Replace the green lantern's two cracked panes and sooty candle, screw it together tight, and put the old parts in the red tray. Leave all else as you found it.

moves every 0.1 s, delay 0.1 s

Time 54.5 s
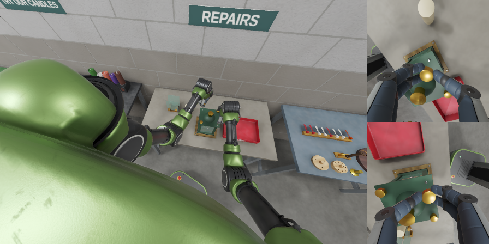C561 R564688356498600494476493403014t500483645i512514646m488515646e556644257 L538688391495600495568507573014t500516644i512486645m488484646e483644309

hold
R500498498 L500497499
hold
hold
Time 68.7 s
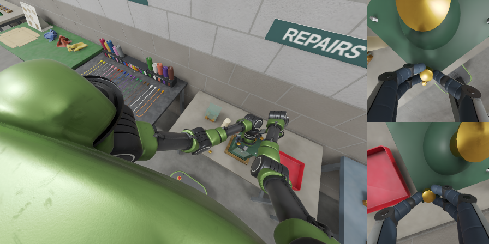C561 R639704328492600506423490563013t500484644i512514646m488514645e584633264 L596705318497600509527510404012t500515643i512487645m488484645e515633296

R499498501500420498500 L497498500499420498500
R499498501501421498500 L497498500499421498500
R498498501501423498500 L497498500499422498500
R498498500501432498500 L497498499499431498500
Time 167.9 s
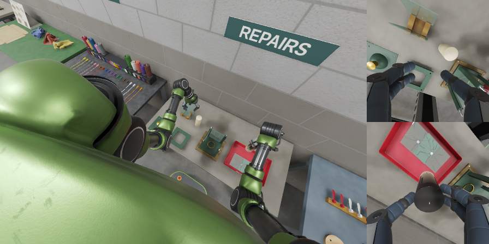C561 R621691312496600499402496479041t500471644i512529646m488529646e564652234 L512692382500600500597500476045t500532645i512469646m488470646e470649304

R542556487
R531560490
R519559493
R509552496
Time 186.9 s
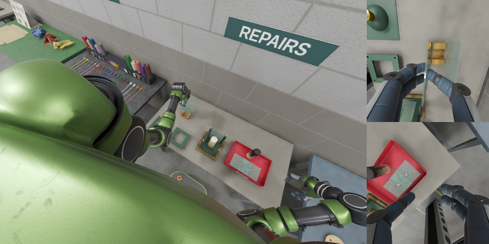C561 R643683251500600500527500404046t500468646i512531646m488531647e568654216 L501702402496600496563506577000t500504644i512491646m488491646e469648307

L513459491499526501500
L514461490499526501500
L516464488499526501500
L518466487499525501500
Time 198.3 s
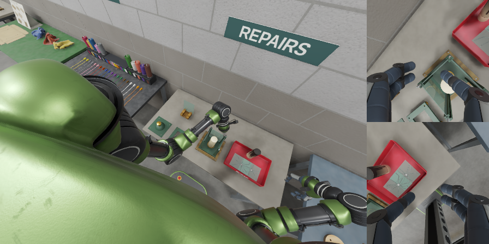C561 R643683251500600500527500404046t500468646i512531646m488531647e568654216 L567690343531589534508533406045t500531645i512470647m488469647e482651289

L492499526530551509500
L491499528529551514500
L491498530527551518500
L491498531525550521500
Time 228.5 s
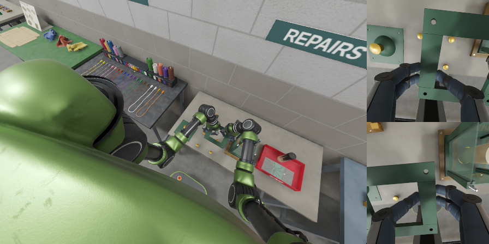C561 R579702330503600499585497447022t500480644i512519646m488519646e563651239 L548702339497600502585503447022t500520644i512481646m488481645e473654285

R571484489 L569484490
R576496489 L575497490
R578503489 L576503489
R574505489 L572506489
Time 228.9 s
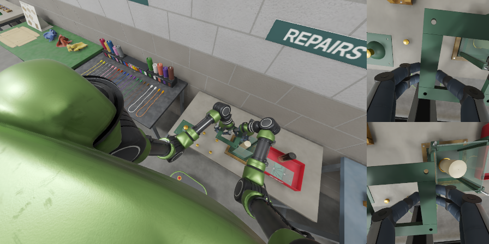C561 R599697327502600499585497447022t500480644i512519646m488519646e569649243 L568697336497600502585504447022t500520644i512481646m488481645e484650291

R568506489 L566506489
R557506488 L555507489
R545506488 L544507489
R534507487 L532508488
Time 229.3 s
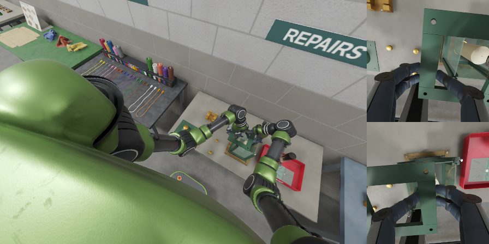C561 R618699324502600499585497447022t500480644i512519646m488519646e578645247 L587699333496600502585504447022t500520644i512481646m488481645e499643296

R525507488 L524508488
R516505490 L514506491
hold
hold
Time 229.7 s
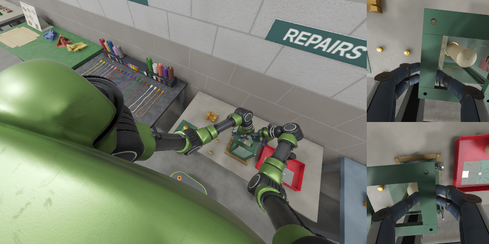C561 R626701321502600499585497447022t500480644i512519646m488519646e582643247 L595701330497600502585504447022t500520644i512481646m488481645e505639297

hold
L498500500
hold
R501499499 L499500500
R505500496 L503501497500499499500t500464480i500530485m500530486
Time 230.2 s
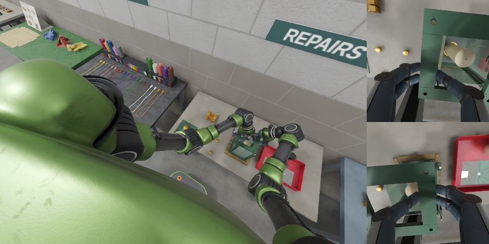C561 R627702321502600499585497447022t500480644i512519646m488519646e583643247 L596702329497600502585503447022t500520644i512481646m488481645e506639297

R510501493500499500500 L508502493
R513503491 L511504491
R514504491 L512505490500499500500
R512504492 L510505492
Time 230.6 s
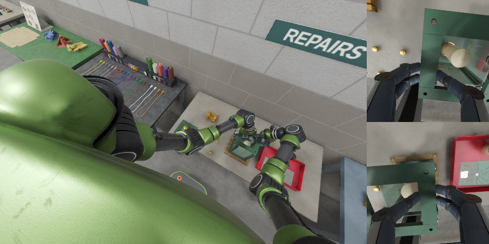C561 R630703319502600498585497448022t500480644i512519646m488519646e584643247 L599702328497600502585503448022t500520644i512481646m488481645e508638296

R508503494 L507504494
R504501497
R501500498
hold
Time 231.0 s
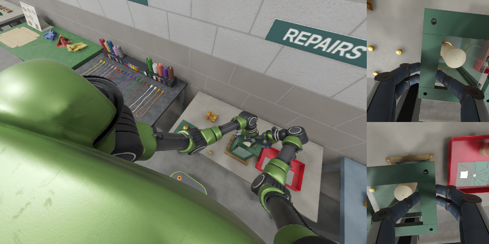C561 R632704318502600498585497448022t500480644i512519646m488519646e586642247 L601704326497600502585503448022t500520644i512481646m488481645e510636296

hold
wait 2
R499500499 L497501500
R499501499 L497503500
R498503499 L497504500
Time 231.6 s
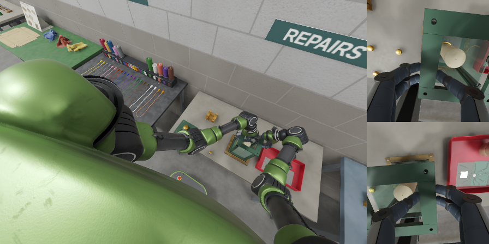C561 R633704317502600498586497448022t500480644i512519646m488519646e586642247 L602704326497600502585503448022t500520644i512481646m488481645e510636296

R498505500 L497506500
R499506500 L497507500
R499507500 L497508500
R499507500 L498508500
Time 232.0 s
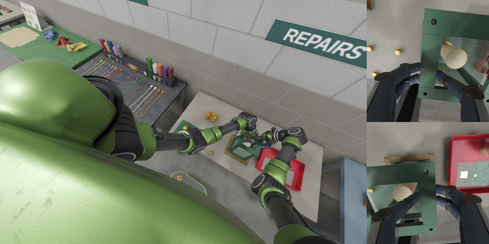C561 R633706317502600498586497448022t500480644i512519646m488519646e586642247 L601706326497600502585503448022t500520644i512481646m488481645e511636296

R499507499 L498508500
R499506499 L497507500
R499506499 L497507500
R499506500 L497507500
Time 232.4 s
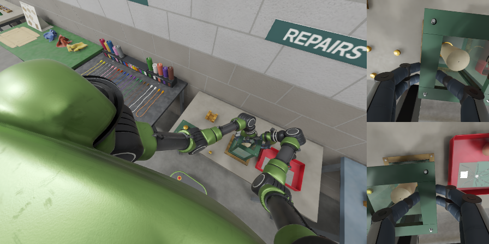C561 R633708317502600498586497448022t500480644i512519646m488519646e586642247 L601708326497600502585503448022t500520644i512481646m488481645e511636296

R499506500 L497507500
hold
hold
Rt500536479i500471486m500469485
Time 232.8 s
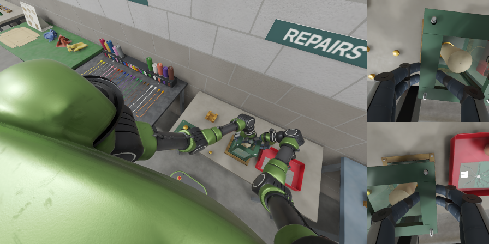C561 R633710317502600498586497448022t500480644i512519646m488519646e586642247 L602710326497600502585503448022t500520644i512481646m488481645e511636297

hold
hold
R499499500 L499499500
hold
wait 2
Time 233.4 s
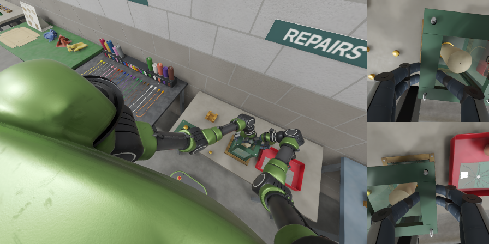C561 R633710318502600498586497448022t500480644i512519646m488519646e587642247 L602710326497600502585503448022t500520644i512481646m488481645e512635297

hold
Lt500465481i500531484m500530485
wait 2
Rt500528487i500477491m500476490 Lt500472487i500524489m500523490
Rt500510497i500492498m500491498 Lt500490497i500509498m500508498
Rt500499500i500501500m500501500 Lt500501500i500499500m500499500
Rt500498500i500502500m500502500 Lt500502500i500498500m500498500
Rt500497500i500503500m500503500 Lt500503500i500497500m500497500
Rt500497500i500504500m500504500 Lt500503500i500496500m500496500
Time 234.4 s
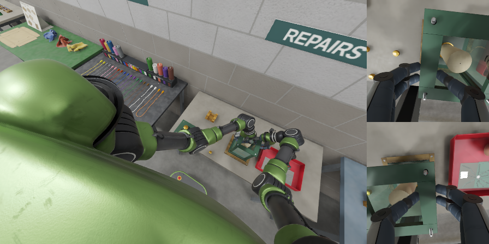C561 R633710318502600498585497448027t500477645i512522646m488521646e587642248 L602710326497600502585503448027t500523644i512479646m488479646e512635297

Rt500491500i500508500m500509500 Lt500513500i500486500m500487500
Rt500493500i500508500 Lm500487500
Lt500509500i500490500
Rt500498500 Lt500504501m500495501
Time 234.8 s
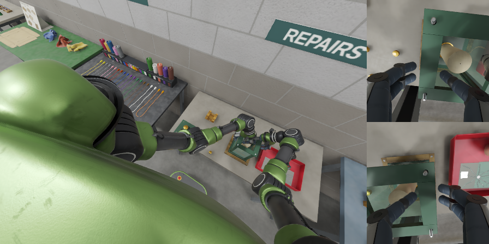C561 R633710318502600498585497448041t500470645i512528646m488528646e586642247 L602710326497600502585503448047t500533645i512469646m488469646e512635297

R499496499t500499501 L498497500
R500485498501497499500 L493486501
R502473495502492497500 L486475505
R504470491508480491500 L469475512
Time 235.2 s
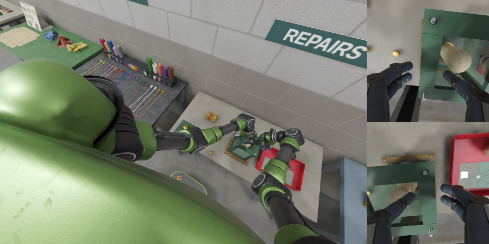C561 R633709317502600499586497449045t500468645i512531646m488530646e586642247 L601709326497600502585503448055t500537645i512465646m488464647e511636297

R506474487514468484500 L453482519
R507481484517459477500 L439492524500501500500
R508485482517454471500 L434497526
R509487481513452468500 L432499527
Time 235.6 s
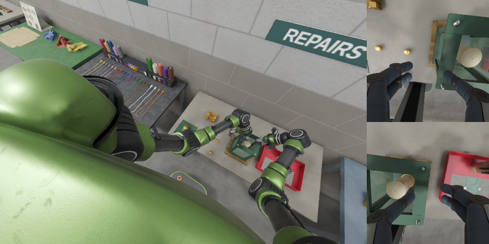C561 R635702315514598512595490472045t500468646i512531646m488531646e582645242 L590703331498600502585503448055t500537646i512465646m488464647e501642295

R511488481508452466500 L431500527
R513488481500451466500 L431501528
R514487481493451467500 L431501528500501501500
R514487481486451468500 L432501528
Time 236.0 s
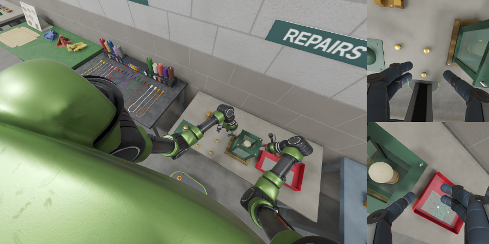C561 R640698310534587536589458517045t500468646i512531646m488531646e575650233 L571703339498600502585503447055t500537646i512465646m488464647e488648294

R514486481482452469500 L432501527
R515486481477452472500 L432501527
R515486480473452476500 L431501527501501501500
R516485480469452480500 L432503527
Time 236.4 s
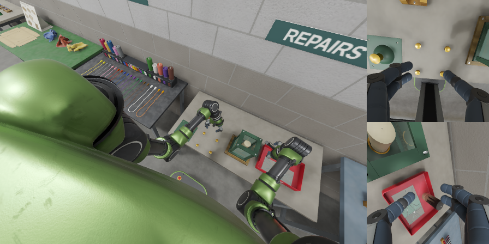C561 R645694304542580543552441562045t500468646i512531646m488531646e571652230 L550704347498600502585503447055t500537646i512465646m488464647e478651292

R516485481467452484500 L432507527
R516485482465452490500 L434513527
R516486483464453497500 L435519526500501501500
R517486484464454506500 L440529524
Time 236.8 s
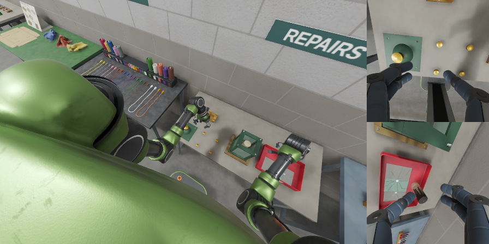C561 R650690299537586536501461592045t500468646i512531646m488531646e572651233 L530706356498600502584503446055t500537646i512465646m488464647e471653290

R516487485465455513500 L445538521
R515488486469458517500 L454545518
R513489487473462518500 L462545515
R510491489481469515500 L471539511
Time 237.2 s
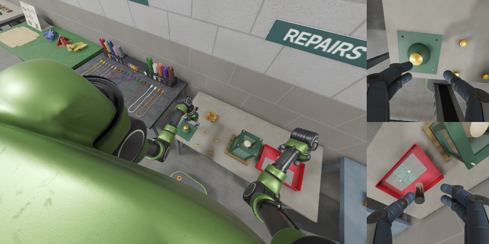C561 R655686294516597516458492591045t500468646i512531646m488531646e580647240 L513716363497600502584503445055t500537646i512465646m488464647e468653291

R507493491488477510500 L479529507
R504496494494485506500 L487518504
hold
L497503500
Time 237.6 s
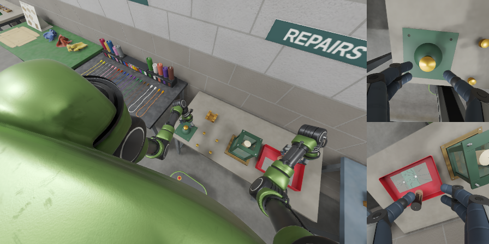C561 R657684291501600501435500576045t500468646i512531646m488531646e585644243 L505726366497600502584504445055t500537646i512465646m488464647e466653293

hold
hold
hold
hold
hold
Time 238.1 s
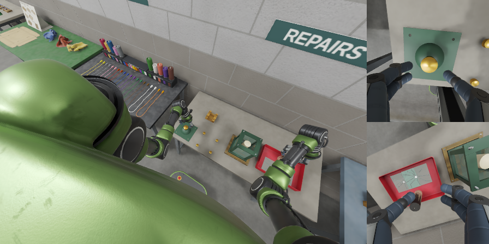C561 R658684291500600500432500574045t500468646i512531646m488531646e585644244 L505727366497600502584504445055t500537646i512465646m488464647e466653294

R498499499
R497500499
hold
hold
R499499499
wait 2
L500511498
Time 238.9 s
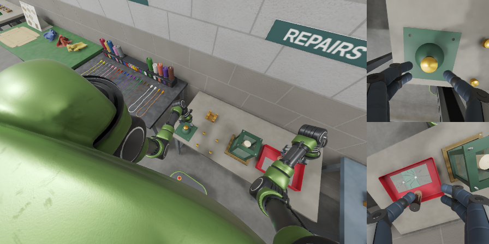C561 R657684291500600500433500574045t500468646i512531646m488531646e585644244 L505727366497600502584504445055t500537646i512465646m488464647e466653293

L500523498
L500530497
L500531498
L500527498
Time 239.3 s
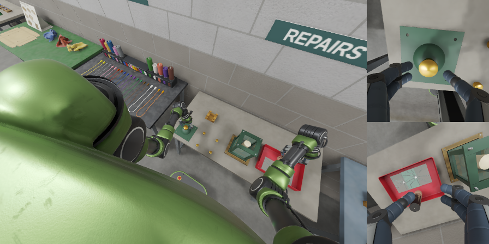C561 R657684291500600500433500574045t500468646i512531646m488531646e585644244 L505733366497600502584504445055t500537646i512465646m488464647e467652295

L500523499
L500515499
hold
hold
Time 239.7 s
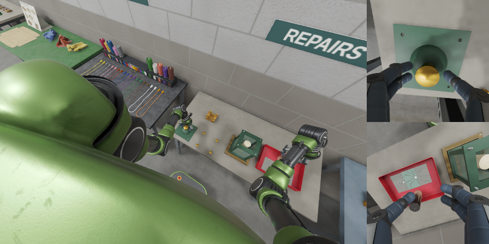C561 R657684291500600500433500574045t500468646i512531646m488531646e585644244 L505740366497600502584504445055t500537646i512465646m488464647e468651297

hold
hold
Lt500496500i500504501m500505500
Lt500488500i500512501m500512500
Lt500488500i500512500m500512500
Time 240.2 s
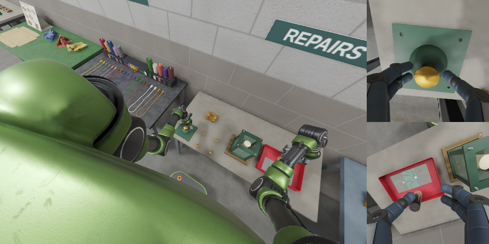C561 R657684291500600500433500574045t500468646i512531646m488531646e585644244 L505741366497600502584504445052t500535646i512466647m488466647e468651298

Lt500488500i500513500m500513500
Lt500494500i500505500m500506500
Lt500492498i500506498m500506498
Lt500484494i500513496m500513496
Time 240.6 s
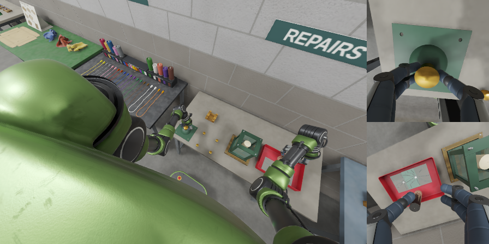C561 R657684291500600500433500574045t500468646i512531646m488531646e585644244 L505741366497600502584504445027t500523646i512479647m488479647e468651297

Lt500475489i500519493m500519493
Lt500475488i500520492m500520492
hold
L499497500m500520492
L500490499t500477489
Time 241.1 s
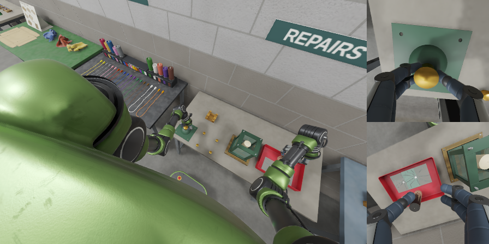C561 R657684291500600500433500574045t500468646i512531646m488531646e585644243 L505741366497600502584504445021t500519644i512481646m488480646e468651297

L502479498
L509467496
L517456492
L526445489
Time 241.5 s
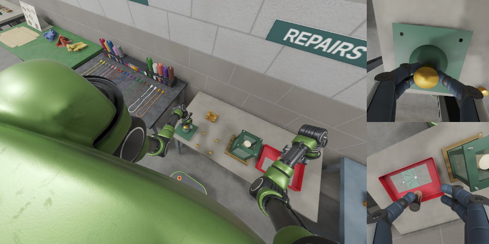C561 R657684291500600500433500574045t500468646i512531646m488531646e585644243 L506737365497600502584504445021t500519644i512481646m488480646e467652295

L532439486
L536434485
L537433485
L539434484
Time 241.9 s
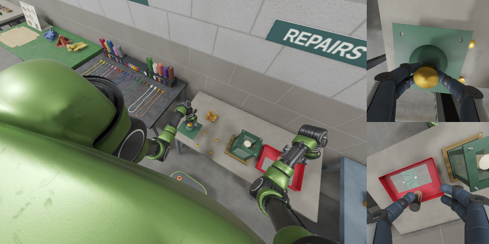C561 R657684291500600500433500574045t500468646i512531646m488531646e585644244 L514720362497600503584504445021t500519644i512481646m488480646e468653291

L541436483
L546440482
L551445480
L557453478500499500500
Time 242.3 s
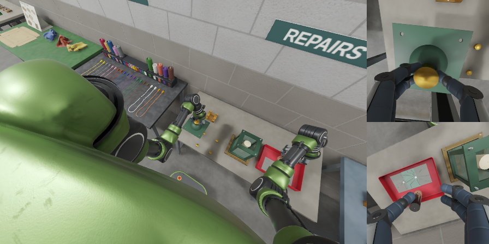C561 R657684291500600500433500574045t500468646i512531646m488531646e585644244 L527701358496600503584504445021t500519644i512481646m488480646e471653291

L562460476
L566470475
L569478474
L570487473
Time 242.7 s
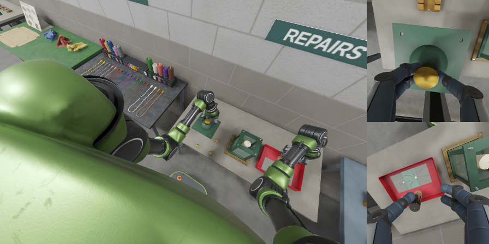C561 R657684291500600500433500574045t500468646i512531646m488531646e585644244 L545688351496600503584505446021t500519644i512481646m488480646e478651294

L571494473
L572498473
L572501473
L572502473500499499500
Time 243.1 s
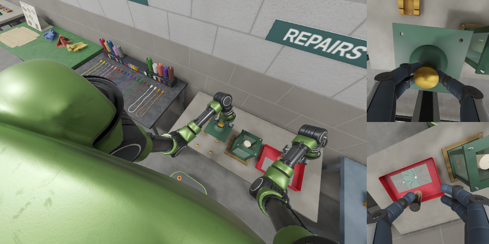C561 R657684291500600500433500574045t500468646i512531646m488531646e584644243 L566686344496600502584505446021t500519644i512481646m488480646e489647297

L571503473
L568503474
L563503476
L552504479
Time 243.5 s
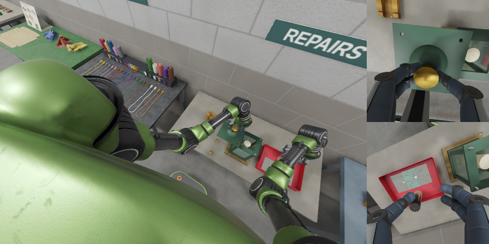C561 R657684291500600500433500574045t500468646i512531646m488531646e584644243 L591687335496600502584505447021t500519644i512481646m488480646e506638299

L542506481
L531507483
L523507486
L514504490
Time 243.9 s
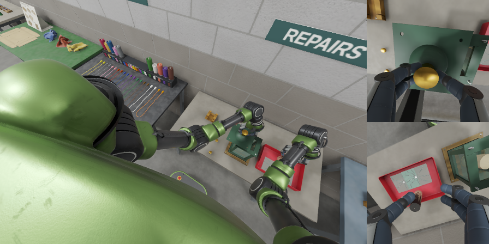C561 R657684291500600500433500574045t500468646i512531646m488531646e584644244 L603689330496600502585505447021t500519644i512481646m488480646e513633299

L507502494
Lt500478490i500520492
hold
hold
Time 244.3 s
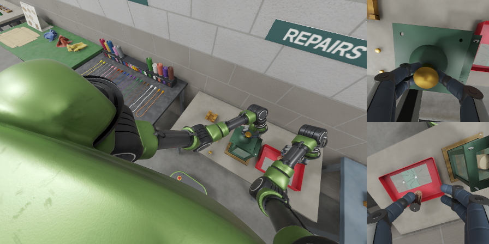C561 R657684291500600500433500574045t500468646i512531646m488531646e584644244 L607691328496600502585504447021t500519644i512481646m488480646e516631298

hold
hold
hold
L497498500
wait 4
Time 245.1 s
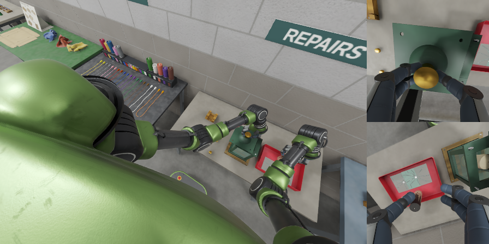C561 R657684291500600500433500574045t500468646i512531646m488531646e584644244 L607691328496600502585504447021t500519644i512481646m488480646e516632298

L508499493501499500500
L518500487501498501500
L525501483
L525502484
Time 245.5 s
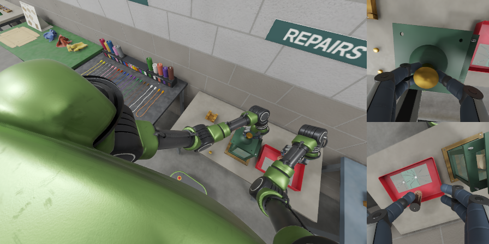C561 R657684291500600500433500574045t500468646i512531646m488531646e584644243 L610691326496600503585505448021t500519644i512481646m488480646e517630298

L520503486
L514502490
hold
hold
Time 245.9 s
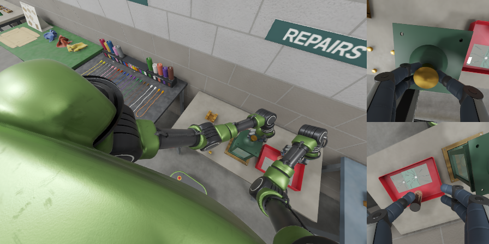C561 R656684291500600500433499574045t500468646i512531646m488531646e584644244 L617693322495600503585506448021t500519644i512481646m488480646e524624297

hold
hold
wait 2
L499498499t500478491m500521491
L499499499
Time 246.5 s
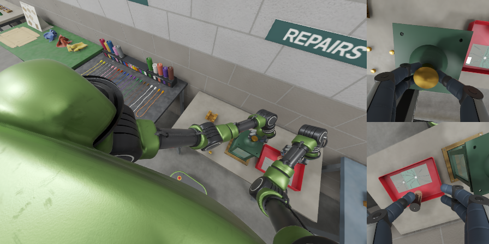C561 R657684291500600500433500574045t500468646i512531646m488531646e584644244 L617693322495600503585506448021t500519644i512481646m488480646e525624297

L499501499
L498503499
L498504499
L498505499
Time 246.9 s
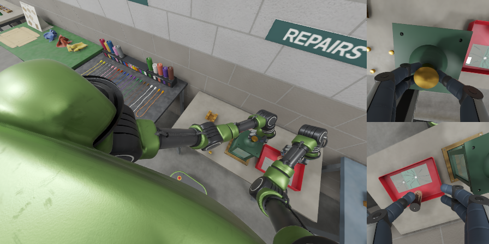C561 R657684291500600500433500574045t500468646i512531646m488531646e584644244 L618694321495600503585506448021t500519644i512481646m488481646e525623297

L498505499
L498505499
L498504499
L498504500
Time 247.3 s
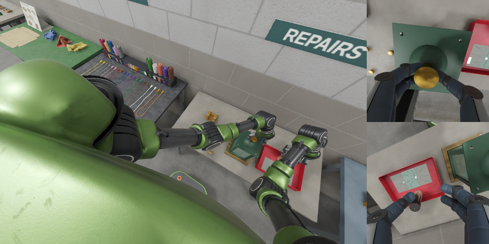C561 R657684291500600500433500574045t500468646i512531646m488531646e584644244 L618696321495600503585506448021t500519644i512481646m488481646e525623297

L498503500
hold
hold
hold
hold
